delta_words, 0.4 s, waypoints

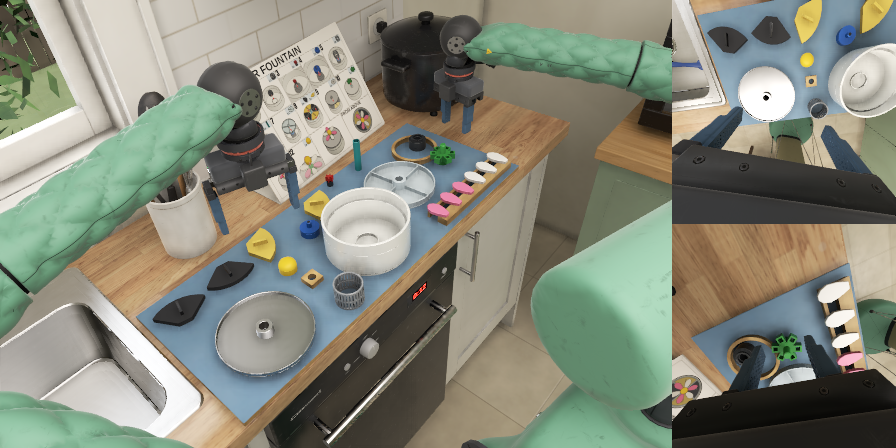R 220 689 1099, 0 100 0, 58 -1 -81, 56. L -176 540 644, 0 100 0, 91 0 42, 110. Camera 799, -6 67 74, 100 10 0

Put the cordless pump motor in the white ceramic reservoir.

R left 85 down 38 away 52 tipaway 1 cw 24 L left 1 near 1 tipaway 0
